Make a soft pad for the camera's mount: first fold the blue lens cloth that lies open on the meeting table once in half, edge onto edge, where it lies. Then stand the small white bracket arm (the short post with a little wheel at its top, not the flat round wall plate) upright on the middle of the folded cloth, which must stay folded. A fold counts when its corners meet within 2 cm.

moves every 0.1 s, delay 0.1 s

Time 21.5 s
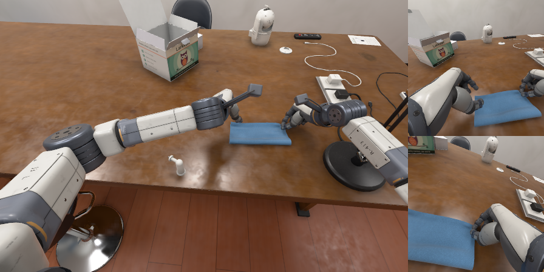C552 R571625358468595506520500598000t516542622i517552623m506544572r490540564l479540557e595578265 L524605352552583518516511402014t515473624i515433625m506456574r490460566l478461559e438575299

R500474497i500496498m500500497r500500497l501501498
R500467494t500493502i499506502m500500502r500500502l500500503
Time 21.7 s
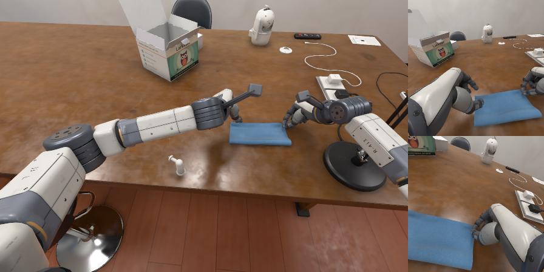C552 R571621358468595506520500598000t515542622i517553623m506544570r490540562l479540556e596577265 L524605352552583518516511402014t515473624i515433625m506456574r490460566l478461559e438575299

R500467489m500500502r500500504l500500503
R500481490m500500502r500501503
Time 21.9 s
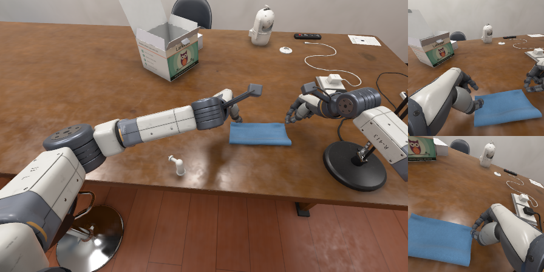C552 R571613357468595507520500598000t515539623i516555624m506544571r490540563l479540557e598575264 L524605352552583518516511402014t515473624i515433625m506456574r490460566l478461559e438575299

R500493496m500500502r500500502l500500501
Rm500500502
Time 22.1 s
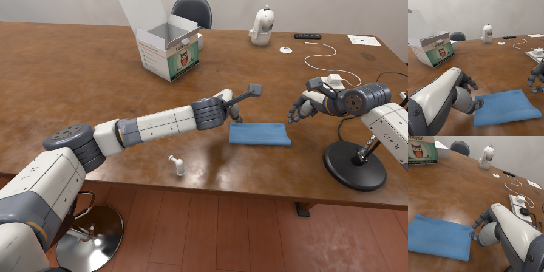C552 R571610355468595507520500598001t515535624i516558625m506544572r490541565l479540559e600573263 L524605352552583518516511402014t515473624i515433625m506456574r490460566l478461559e438575299

R500500500m500500502l500499501
Lt500502501i500497501m500501502
Lt500512502i500489501m499500513
